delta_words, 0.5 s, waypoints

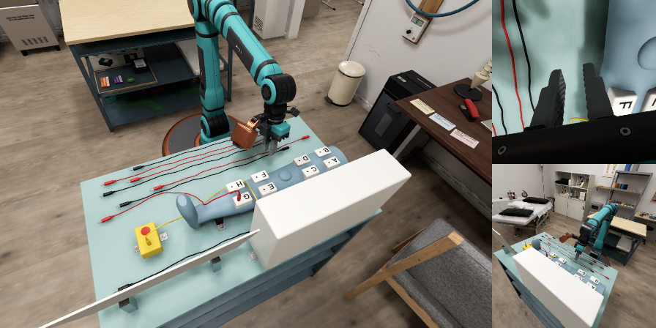R 127 680 598, 0 98 -20, 67 -15 -73, 20. Base. Camera 1651, 5 79 61, 100 -7 0

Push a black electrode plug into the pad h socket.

R right 57 down 62 away 87 tipaway 25 cw 13 tipright 22
